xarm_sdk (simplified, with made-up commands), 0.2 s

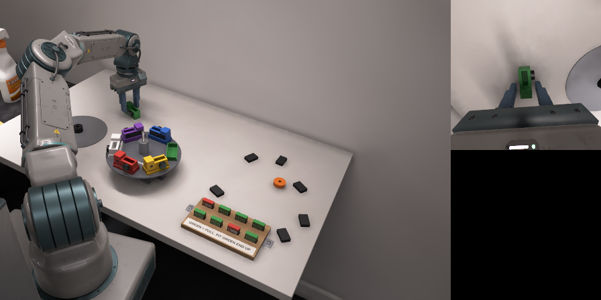R 703 172 33, 0 0 -100, -86 51 1, 39. Camera -363 -355 759, 78 14 -61, 23 -97 8
arm.set_servo_cartesian([703.1, 171.9, 33.3, 179.7, 0.0, -120.6])
arm.set_gripper_position(302)

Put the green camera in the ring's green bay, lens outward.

arm.set_servo_cartesian([703.2, 171.9, 34.0, 179.7, 0.0, -120.6])
arm.set_gripper_position(109)
